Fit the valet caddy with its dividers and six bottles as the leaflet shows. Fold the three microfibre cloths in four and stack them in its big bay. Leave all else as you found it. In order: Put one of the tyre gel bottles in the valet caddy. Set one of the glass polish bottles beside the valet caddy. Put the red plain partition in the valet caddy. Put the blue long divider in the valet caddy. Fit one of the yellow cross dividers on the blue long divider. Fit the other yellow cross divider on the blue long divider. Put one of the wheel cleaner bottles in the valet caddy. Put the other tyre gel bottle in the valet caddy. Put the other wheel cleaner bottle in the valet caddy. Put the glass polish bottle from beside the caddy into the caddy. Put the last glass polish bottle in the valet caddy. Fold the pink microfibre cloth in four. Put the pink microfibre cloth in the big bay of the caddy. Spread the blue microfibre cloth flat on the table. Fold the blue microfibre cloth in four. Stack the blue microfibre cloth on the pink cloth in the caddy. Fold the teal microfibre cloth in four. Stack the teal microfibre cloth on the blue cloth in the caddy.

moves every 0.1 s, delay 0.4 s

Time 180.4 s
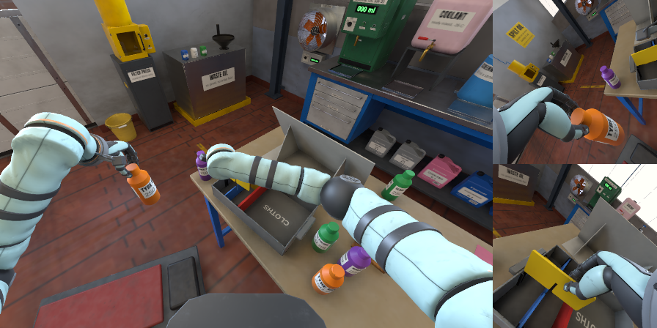C546 R490628359490599511566498575000t514533604i518543606m505544605e548584306 L419594335500600500509500400021t513477605i519442606m503445605e381593267 E500545

Lt503478492i500518494
Lt502478492
hold
Lt502478492
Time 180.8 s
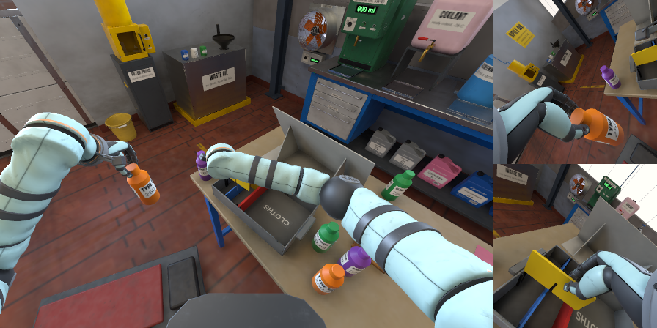C546 R491628360490599511567498574000t514533604i518543606m505544605e548584306 L419594335500600500509500400021t514477605i517442605m503445605e381593267 E500545

hold
hold
R502498498
hold
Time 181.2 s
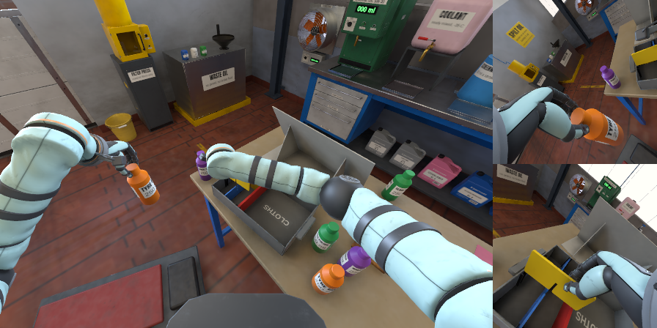C546 R490628360490599511567498574000t514533604i518543606m505544605e548584306 L419594335500600500509500400021t514477604i518442605m503446604e381593267 E500545

hold
hold
R502499499
R502500499
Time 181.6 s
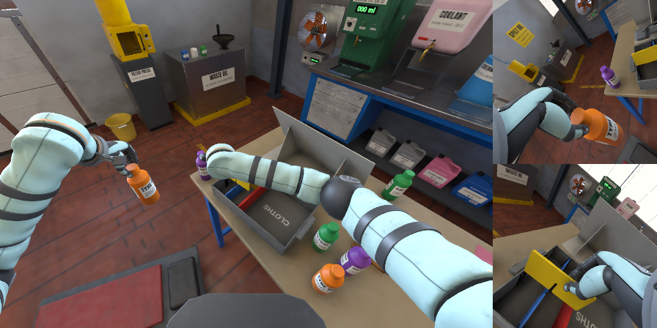C546 R491628359490599511567498574000t514533604i518543606m505544605e548584306 L419594335500600500509500400021t514477604i518442605m503446605e381593267 E500545

R501501499501500499500
R501502498501501498500
R501502498
R502502499501501499500
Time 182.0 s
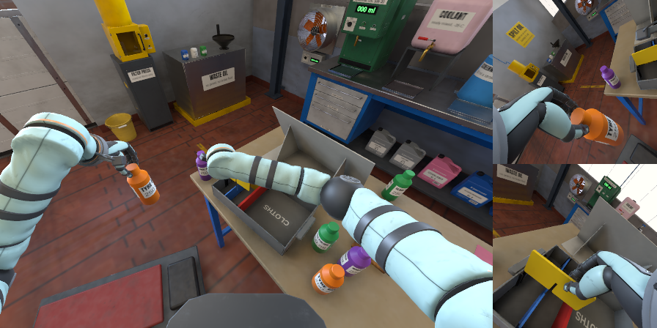C546 R491628359490599511567498574000t514533604i518543606m505544605e548584306 L419594335500600500509500400021t514477604i518442605m503446604e381593267 E500545

R502502499
R502502499501500499500
R501501499501500499500
Lt502479493m501504499
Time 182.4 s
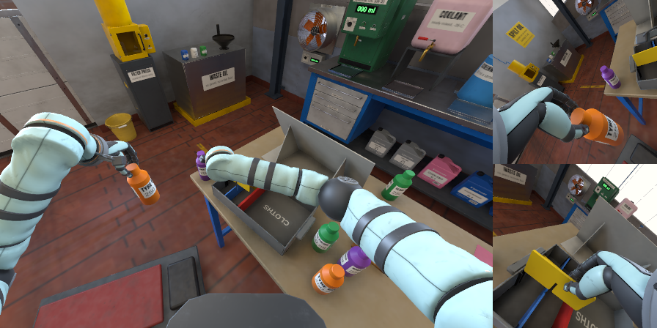C546 R491630359492599512568496574000t514533604i518543606m505544605e547585306 L419594335500600500509500400021t514477604i518442605m503446604e381593267 E500545

hold
hold
hold
Lt501480494m500503499
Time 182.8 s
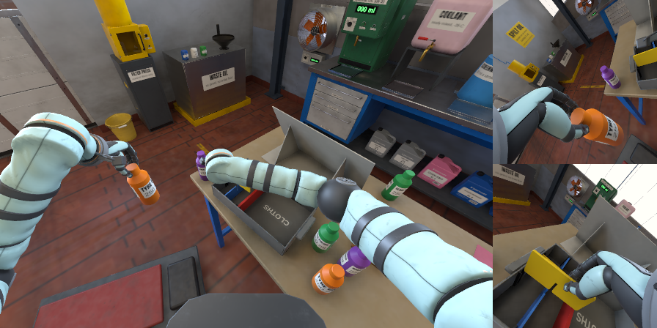C546 R491631360494599514568494573000t514533604i518543606m505544605e546585305 L419594335500600500509500400021t514477604i518442605m503446604e381593267 E500545

R502499499
Ri496475486m499488493 Lt502481494i498517495
hold
Rm499489494 Li499515495
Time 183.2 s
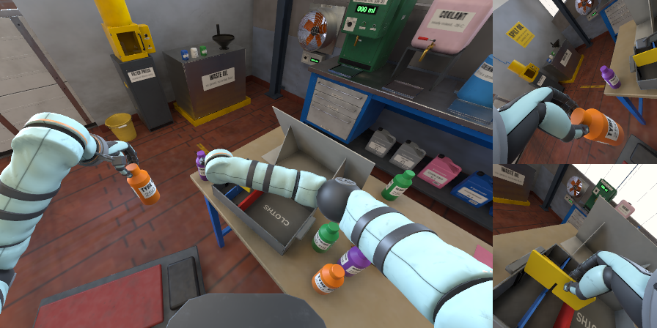C546 R491631360494599514568494573000t514533604i518543606m505544605e546585305 L419594335500600500509500400021t513477605i518442605m504445605e381593267 E500545

Ri496475486m500492496 Lt502481494
R501499498m500490495
R501500498i496476486m499487492
R501501499t506533479m500491494
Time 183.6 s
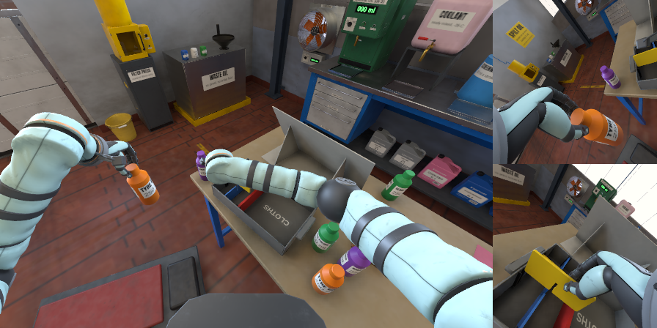C546 R491632360494599514568494573000t514534604i519543606m503544605e546585305 L419594335500600500509500400021t513478605i517442606m503445605e381593267 E500545

Lt502480493i499516495
R501500498i496475485m501495497
R501501498
R501501499 Lt502479493i499517495
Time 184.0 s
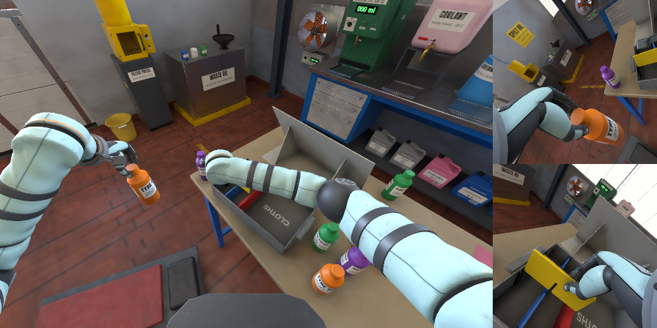C546 R491632360494599514568494573000t514533604i518543606m503544605e546586305 L419594335500600500509500400021t513478605i518442605m503445605e381593267 E500545

R501500499t505532480m501492496 Lt503478492i499518494m501504498
R501500499
R501500499
Lt502477492
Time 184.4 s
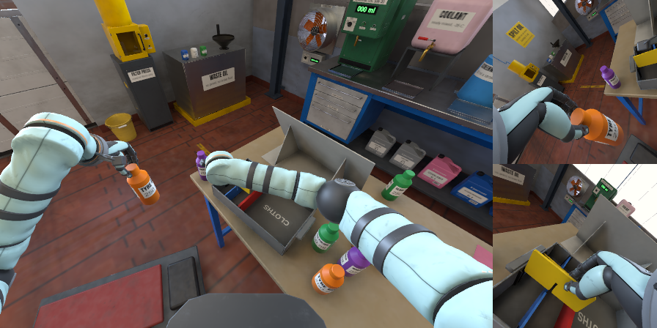C546 R491633360494599514568494573000t514534604i519544606m503545605e546586305 L419594335500600500509500400021t513477605i517442605m503445605e381593267 E500545

R500499499 Lt502476491i500519493
R500499499501500501500 Li500520493m500505498
R501499499
R502500498501500502500
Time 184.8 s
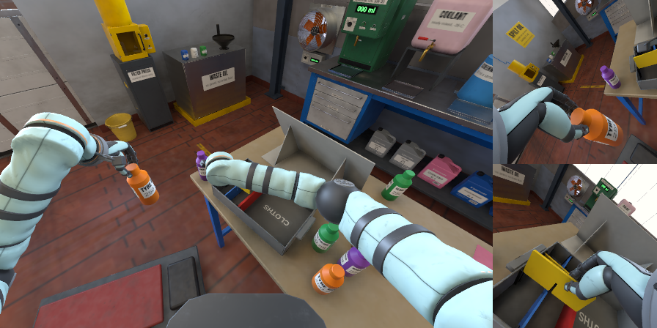C546 R491634360494599514568494573000t514534604i519544606m502545605e546586305 L419594335500600500509500400021t513477604i517442605m504445605e381593267 E500545

R502500498502500502500
R502499498502500501500
R502500498501500501500 Lt504477492i498519494
R502500498501500501500
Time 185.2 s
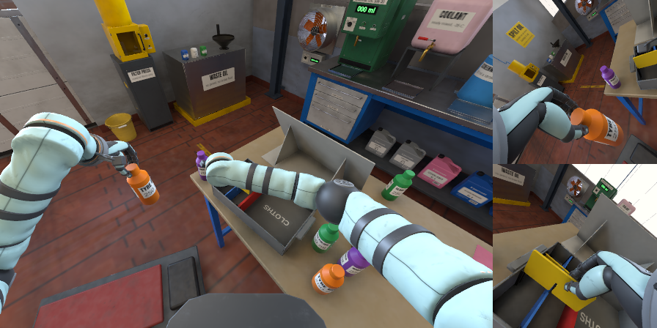C546 R491634360493599514568494573000t514534604i519544606m502545605e546586305 L419594335500600500509500400021t512477604i518442605m504445604e381593267 E500545

R502500498
R501500498 Lt503478493i499518494m501504499
R501501499
R501501499t505531481i495473484 Lt502479493m501503499
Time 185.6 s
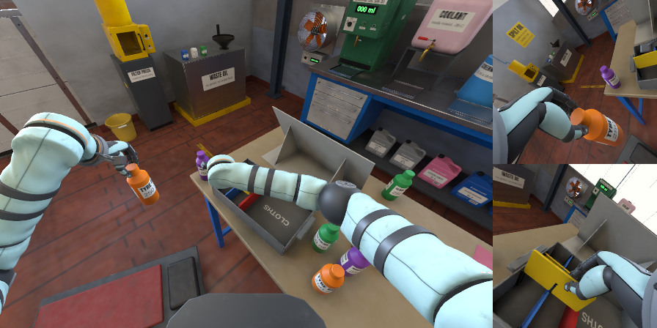C546 R491635360491598517568494573000t514534604i519544606m502545605e547587305 L419594335500600500509500400021t512477604i518442605m504445604e381593267 E500545

R501500498 Lt502480493i500517495
R502500498
R502500499 Lt501480493
R501500499
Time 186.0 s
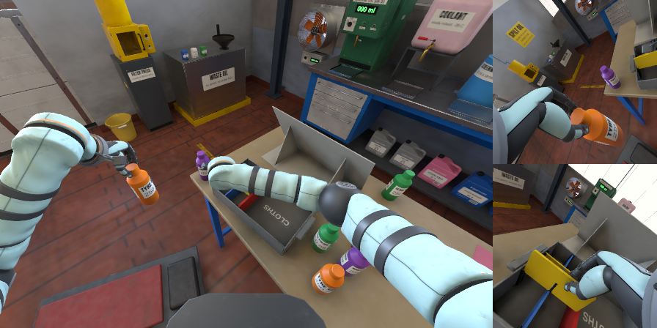C546 R491636360491598517568494573000t514534604i519544606m502545605e547588304 L419594335500600500509500400021t513477605i516442605m504445605e381593267 E500545

hold
hold
hold
hold
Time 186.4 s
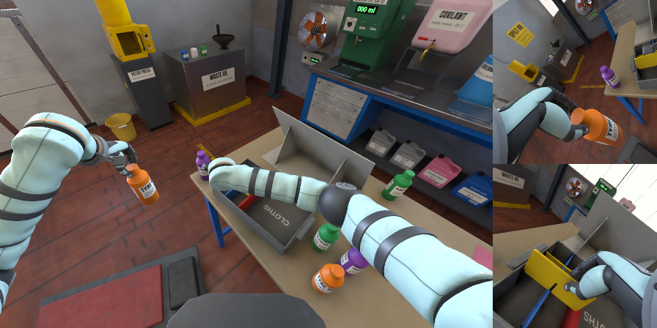C546 R491637360491598517568494573000t514534604i519544606m502545605e547588304 L419594335500600500509500400021t513477605i517442606m504445605e381593267 E500545

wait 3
R501499499
R501500499
R501501498
R501502498t504531482m502491496
R501502499
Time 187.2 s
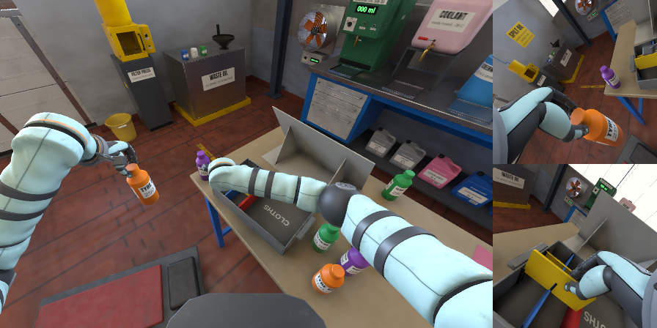C546 R491637360491598517568494573000t514534604i519544606m502545605e547588304 L419594335500600500509500400021t513477605i517442606m504445605e381593267 E500545

R501502499
R501502498m500489494
R501502498
R501502499m501491495
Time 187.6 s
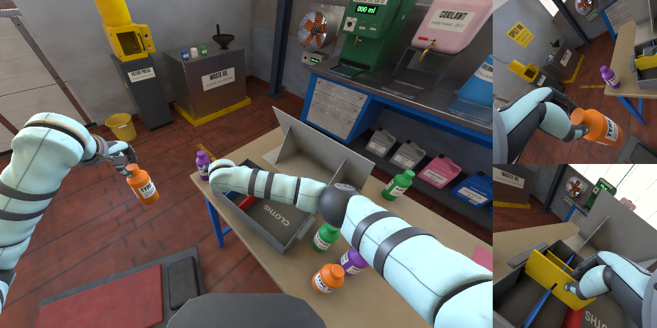C546 R491639360491598517568494573000t514534604i519544606m504545605e547588304 L419594335500600500509500400021t513477605i517442606m504445605e381593267 E500545

R501503499t504532481m503494497
R501503499
R501502499i495474484m502492495
R501502498m501490495e499498502
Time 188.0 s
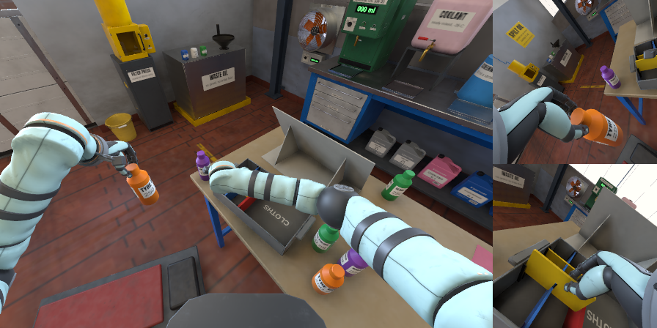C546 R491640360491598517568494573000t513534604i519543606m501544605e547589303 L419594335500600500509500400021t513477605i517442606m504445605e381593267 E500545

R502503498
R502502499
R501502499
R501503499
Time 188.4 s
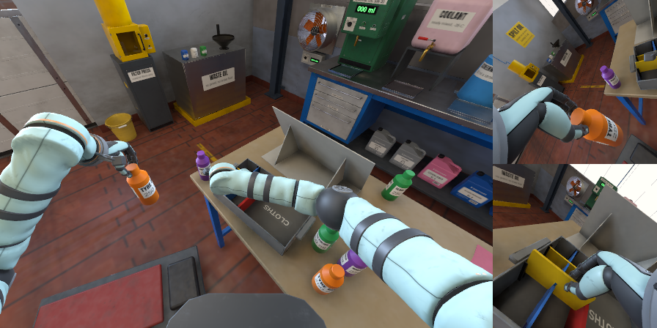C546 R491642360491598517568494573000t513534604i519544606m503545605e546589303 L419594335500600500509500400021t513477605i517442606m504445605e381593267 E500545

R501504499
R501504500
R502503500
R502503499
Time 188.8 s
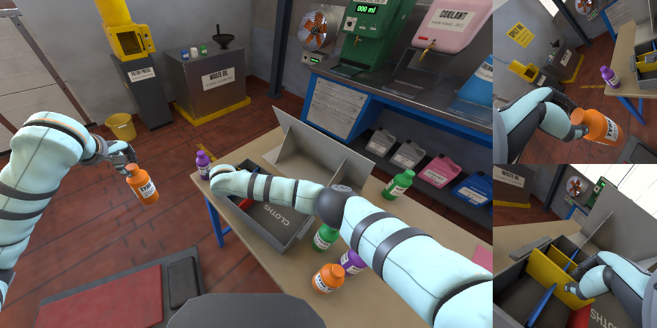C546 R491644360491598517568493573000t513534604i519543606m502544605e546589304 L419594335500600500509500400021t513477605i517442606m504445605e381593268 E500545

R502503499
R502503500
R502503500
R502503499
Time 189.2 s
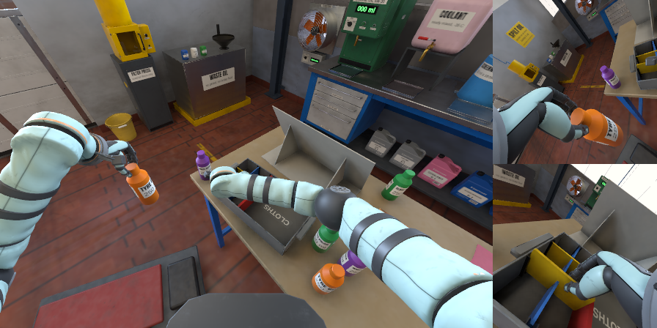C546 R491646360491598517568494573000t513533604i519543606m502544605e545590303 L419594335500600500509500400021t513477605i517442606m504445605e381593268 E500545

R502503499
R501503499
R502502499
R502501499
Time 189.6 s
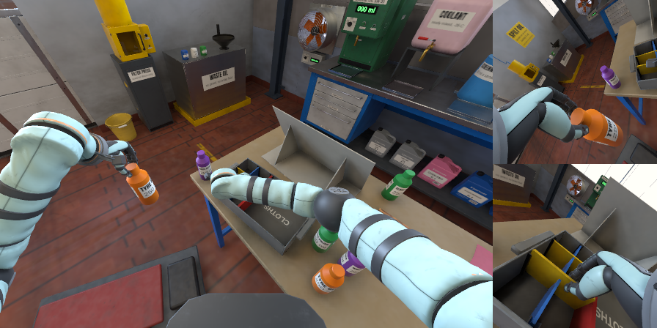C546 R491648360491598517568493573000t513533604i519543605m502544605e545590303 L419594335500600500509500400021t513477605i517442606m504445605e381593268 E500545

R502501499
R502501499
hold
hold
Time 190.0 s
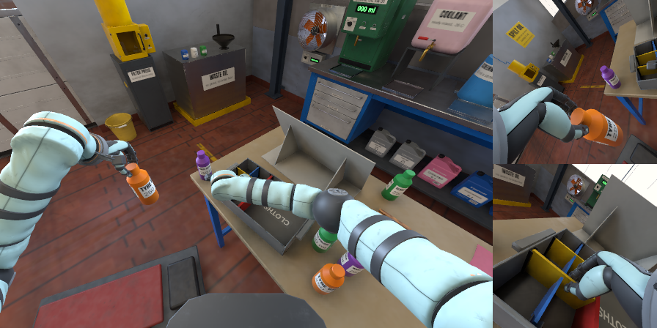C546 R491649360491598517568494573000t513533604i519543605m502544605e545591302 L419594335500600500509500400021t513477605i517442606m504445605e381593268 E500545

hold
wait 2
R501498499
hold
hold
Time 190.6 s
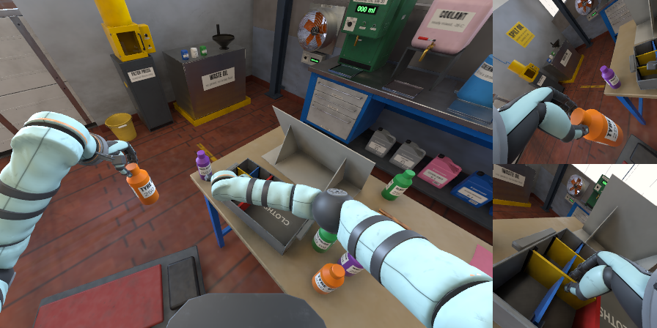C546 R491650360491598517568493573000t513533604i519543605m502544605e544591302 L419594335500600500509500400021t513477605i517442606m504445605e381593268 E500545

hold
hold
hold
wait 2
Rt503526487i497480489m501493496
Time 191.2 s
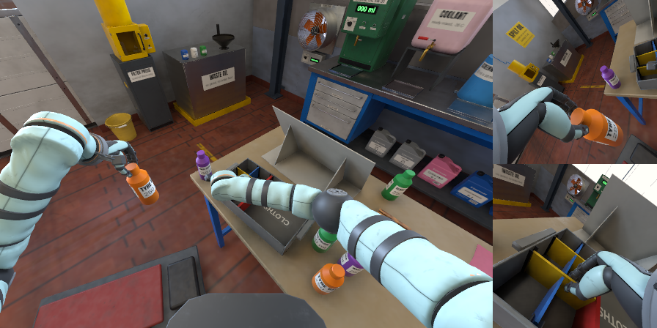C546 R491650360491598517568494573000t513533604i519543605m502544605e544591302 L419594335500600500509500400021t513477605i517442606m504445605e381593268 E500545

Rt501509497i499493497m501497499
Rt500499500i500501500m500501500
Rt500499500i500501500m500501500
Rt500499500i500502500m500502500
Rt500499500i500502500m500503500
Rt500495500i500507500m500506500
Rt500490500i500510500m500509500
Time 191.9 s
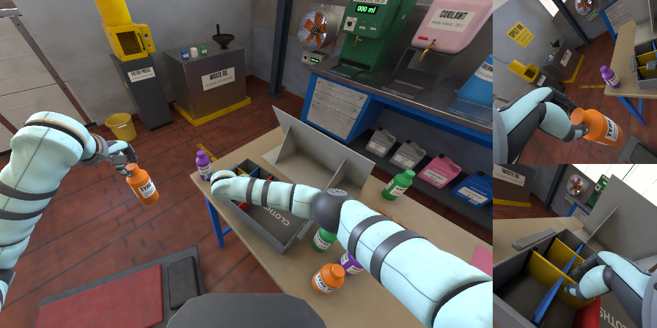C546 R491650360491598517568494573002t513531605i519545606m502545605e544591302 L419594335500600500509500400021t513477605i517442606m504445605e381593268 E500545

Rt500492500m501508500
Rt500497500i499505500m501505500
hold
hold
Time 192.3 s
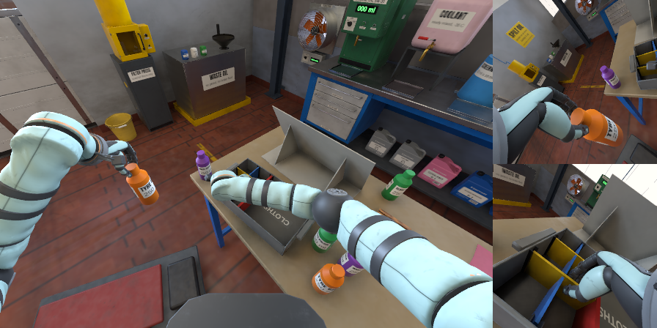C546 R491650360491598517568494573012t513526605i519550606m502551605e544591302 L419594335500600500509500400021t513477605i517442606m504445605e381593267 E500545

hold
Lt501479493i500518494m500503499
hold
hold
hold
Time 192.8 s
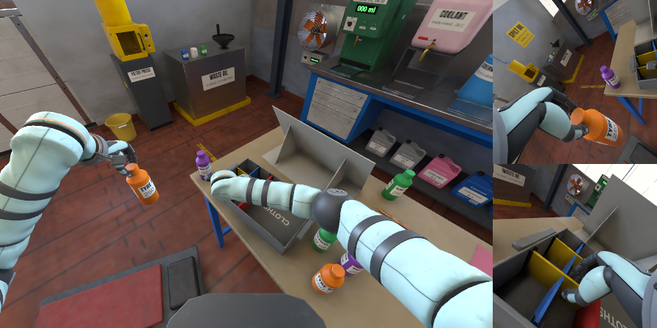C546 R491650360491598517568494573020t513523605i518555606m503556605e544591302 L419594335500600500509500400021t513477605i517442606m504445605e381593267 E500545

hold
hold
hold
R501493499i500501500
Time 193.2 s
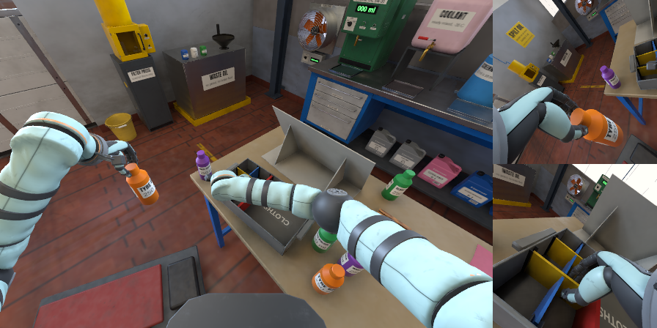C546 R491650360491598517568494573020t513523605i518555606m503556605e544591302 L419594335500600500509500400021t511477604i518442606m504445605e381593267 E500545

R502487499t500499500i500502500m500501500
R503482498
R503478497t500498500m500502500
R504476496t500497500i500502500m500502500 Lt504480493i499517494
R504475495t500498500
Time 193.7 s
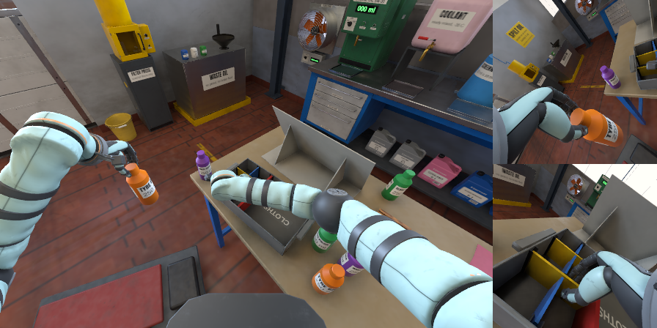C546 R491649360491598517568494573020t513523605i518556606m503556605e545590302 L419594335500600500509500400021t511477604i518442606m504445605e381593267 E500545

R506475495t500496500i500503500m500503500e508494504
R506475495t500498500i500501500m500502500e508494504 Lt503478493i500518494m500504499
R505477495t500496500i500503500m500504500e506496503 Lt503477492i500519494
R505481495t500498500i500502500m500502500e505497502
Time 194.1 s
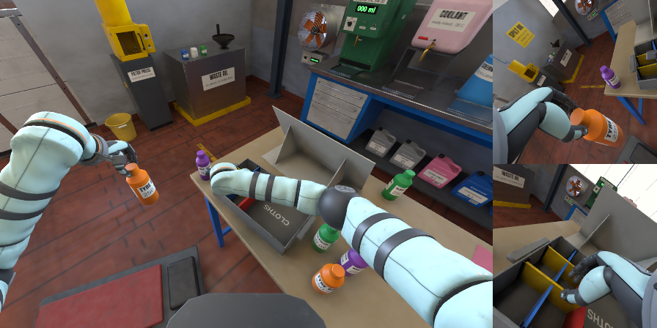C546 R492639359491598517568494573025t513521605i518558606m503558605e549589304 L419594335500600500509500400021t512477604i518442605m504445605e381593267 E500545

R504484496t500497500i500503500m500503500
R503488497 Lt504479493i498518494
R502493498
Lt504480494i498517495m500503499
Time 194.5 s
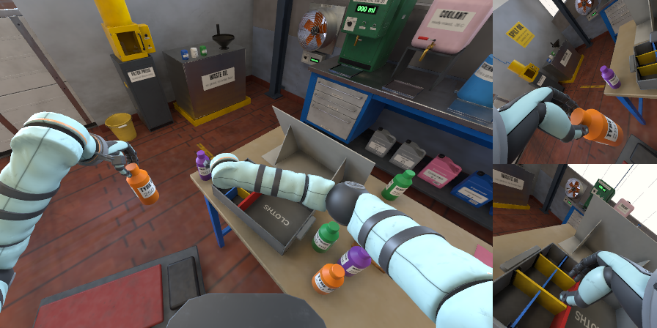C546 R494630357491598517568494573030t513518605i518560606m503561605e552587305 L419594335500600500509500400021t512477604i519442605m503445605e381593267 E500545

hold
hold
R507495495499497500500t500499500i500501500 L506497501t503482494i498516494m500502499
R513490492498493499500t500498500i500502500m500501500 L510497503501501500500i498515495
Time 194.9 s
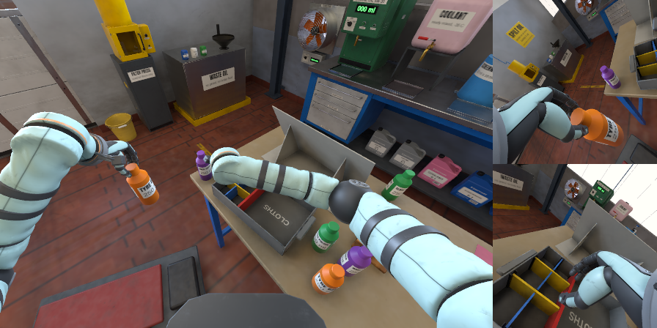C546 R495625356491598517568494573035t513516605i518563606m503563606e553587305 L419594335500600500509500400021t512477604i519442605m503445605e381593267 E500545

R518487490498490497500 L514497504501503500500t503483495
R521486489497488497500m500502500 L517497505501503500500t504481494i499516495
R522484488496487497500t500498500i500502500 L518497507501503500500t504478492i499518494m501503499
R523483487496486496500m500502500 L518497507501503500500e512504514
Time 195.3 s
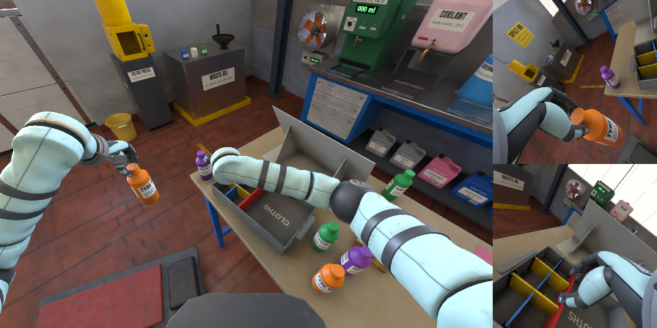C546 R496625356491598516567494574035t512515605i518563606m503563606e555587305 L420594335500600500509500400021t512477605i519442606m503445605e381593268 E500545

R523483487496486496500t500498500i500502500m500502500 L519497507501503500500t503477492i499519494
R523483487495486496500 L519498507501503500500
R524484486496486496500t500498500i500502500m500502500 L518497507501503500500
R525485485497486497500 L518497507502503500500t502477492
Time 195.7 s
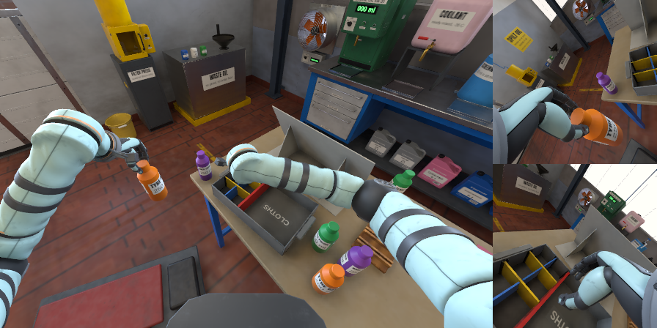C546 R504619351492599511552495585039t512514605i518565606m503565606e567586305 L426594338500600501505501400021t513477605i518442605m503445605e384593273 E500545

R525488484497485498500 L519498506t502478492
R525490484498485498500 L519498506501502500500e515503511
R525492484499485499500 L519498507501504500500e516504511
R525494483499485499500 L518498507501503500500e514503511
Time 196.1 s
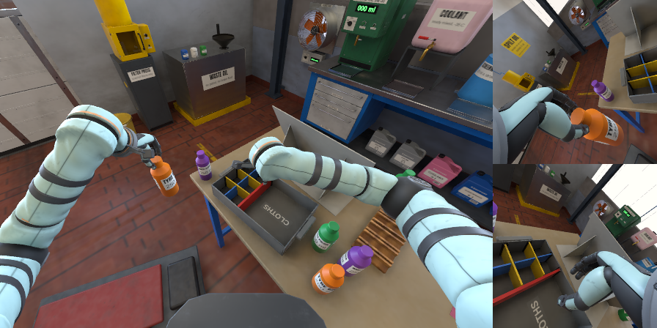C546 R514612345497600504532497595043t512512605i518567606m503567606e580582303 L434593342500600502501502400021t514477605i517441605m504445605e389594279 E500545

R525496482499485499500 L518499506501503500500
R525496483500485500500 L517499507501503500500
R525496483500485500500 L517500507500503500500t502479493i500518494
R525496482500485500500 L518500506500503500500
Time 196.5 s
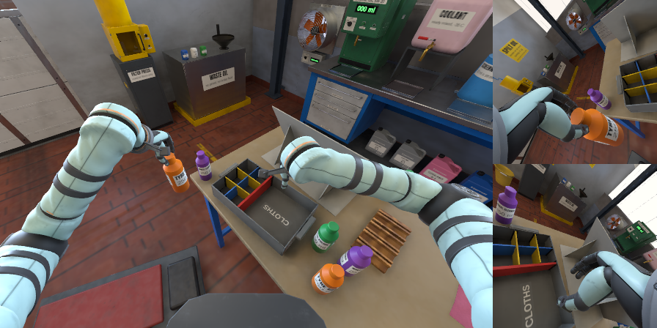C546 R525608339499600501509499600045t512511605i518568606m503568606e595580297 L442594346500600504496504400021t513477605i517441605m504445605e395595284 E500545

R525496482500485500500 L518501506501503500500
R525496482499485500500 L517500507501503499500
R525496483499485500500 L517501506500503499500
R525496483500484500500 L517501506500503500500t502480493
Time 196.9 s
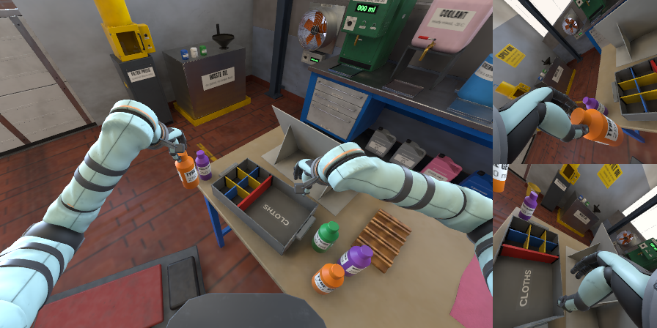C546 R536606331500600501485499599045t512511605i518568606m503568606e610578285 L449594350500600504492504400021t513477605i517441606m504445605e400595288 E500545

R525497481500484500500 L517501507501503500500
R524498480500485500500 L516501507501503500500
R523499479500485500500 L516501506500503500500t503480493
R523501477500486499500 L516501506500503499500
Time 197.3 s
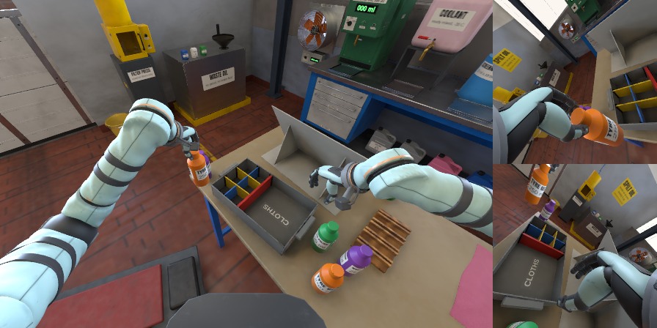C546 R549605323499600500460499592045t512511605i518568606m503568606e625569264 L458596354500600504486504401021t513477604i518442606m504445605e407595292 E500545

R522503476500487499500 L516501506501503499500
R520504475499487500500e502461469 L516501506501503500500
R518506474500487500500e499481471 L514505506500502500500
R517507473500488500500e500508468 L510509504500502500500
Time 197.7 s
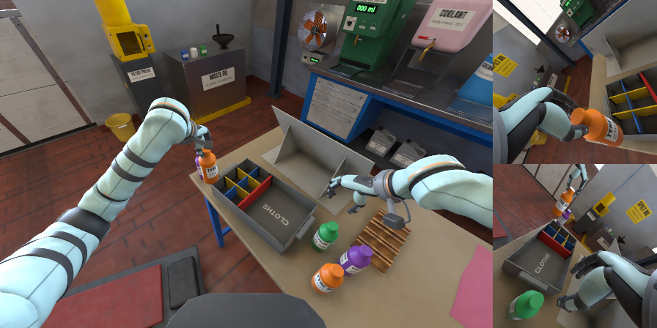C546 R558605316499600500442499581045t512511605i518568606m503568606e630559251 L465597357500600504482504402021t512477604i518442605m504445605e411595295 E500545

R517506475500489500500 L506512501
R516504478500491499500 L502511500
R511503483499493499500 L499509499
R507502487499494500500 L498506498
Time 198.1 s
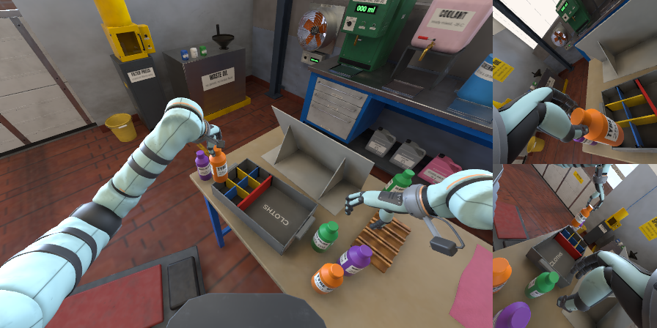C546 R568607305499600501427499568045t512511605i518568606m503568606e631545236 L472600361500600504479504402021t513477604i518442605m504445605e416595297 E500545

R503500493 L498503499
hold
R500499499
hold
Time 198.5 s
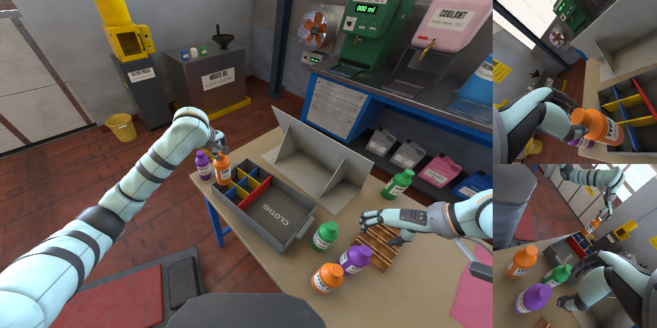C546 R574610297499600500418499557045t512511605i518568606m503568606e631554223 L474605361500600504477504403021t513477604i518442605m504445605e417597296 E500545

hold
hold
hold
R498498499
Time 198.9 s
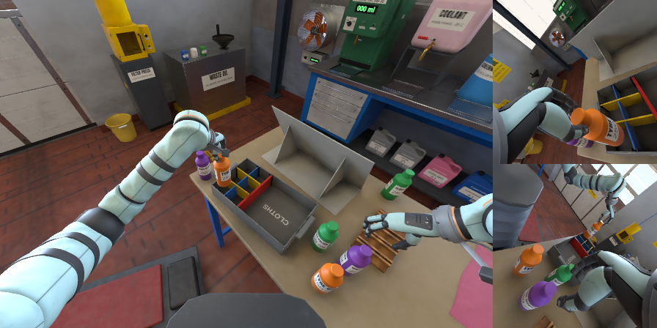C546 R576610295499600500416499555045t512511605i518568606m503568606e631555221 L474607361500600504477504403021t513477604i518442605m504445605e417598295 E500545

R497499499 L498497499t504479493
R497499499
hold
hold
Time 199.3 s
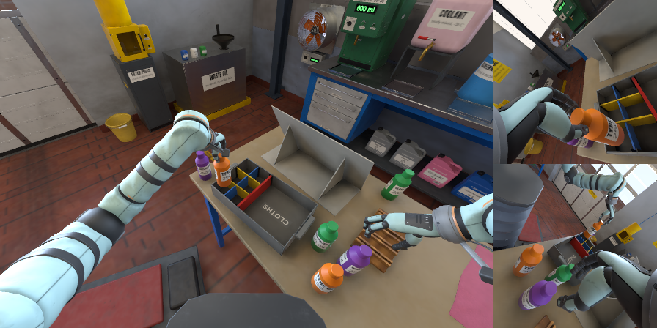C546 R576610295499600500416499555045t512511605i518568606m503568606e631555221 L474607361500600504477504403021t513477604i518442605m504445605e417598295 E500545

hold
R498500499 L498499499
R498501499 L498501499
R498502498500500499500 L498503499
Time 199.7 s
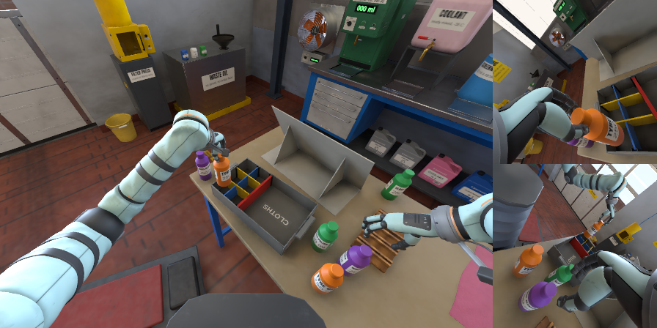C546 R575610295499600500416499555045t512511605i518568606m503568606e631555222 L474607361500600504477504403021t513477605i518442605m504445605e417598295 E500545

R498503498 L498503499
R498503498 L497503499
R498503498 L498504499
R498503499 L499503498
